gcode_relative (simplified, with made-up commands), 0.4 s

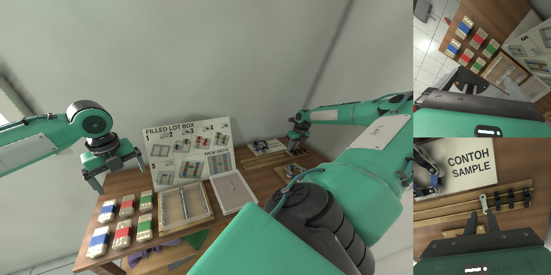R 229 -861 62, 0 1 -100, -47 -88 -1, 23. L 497 -64 235, 0 0 -100, 0 -100 0, 110. Base. Camera 117 -64 588, 59 -56 -58, -69 -73 0

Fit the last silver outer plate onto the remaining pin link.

T1 G91 G1 X2.3 Y-7.7 Z-12.5 A0.0 B0.0 C1.2 S22.8
T2 G91 G1 X-0.1 Y0.3 Z0.1
